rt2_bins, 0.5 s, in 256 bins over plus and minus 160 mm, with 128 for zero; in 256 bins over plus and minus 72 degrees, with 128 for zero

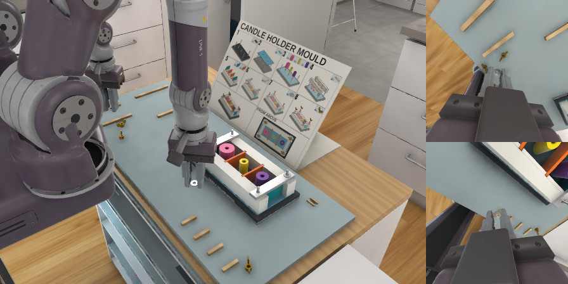R 317 -130 102, 0 0 -100, 71 -71 0, 17. L 306 282 96, 0 1 -100, 69 -73 -1, 17. Base. Camera -27 -658 687, 48 64 -61, 80 -60 0

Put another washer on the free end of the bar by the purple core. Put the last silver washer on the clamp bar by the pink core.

0 186 69 148 128 128 128 230 159 42 145 128 128 124 229 128 128 128
